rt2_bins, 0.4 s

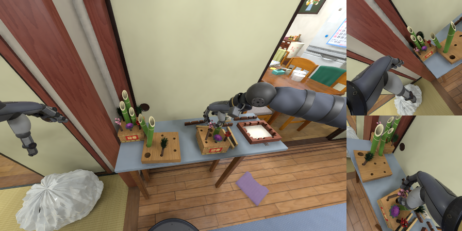R 499 -187 226, 0 1 -100, 79 61 1, 24, tips 15 27 124, 24 65 125, 6 67 125, -10 41 58, -22 41 53. L 376 359 332, 0 0 -100, -100 0 0, 96, tips 15 12 123, 21 -106 124, 4 -106 125, -13 -107 122, -28 -104 102. Camera 142 9 601, 74 -4 -67, -5 -100 1

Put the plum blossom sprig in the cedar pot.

0 128 124 119 128 128 127 231 128 128 128 128 128 128 128 128 128 128 128 128 128 128 128 129 128 128 128 128 128 0 128 128 128 128 128 128 128 128 128 128 128 128 128 128 128
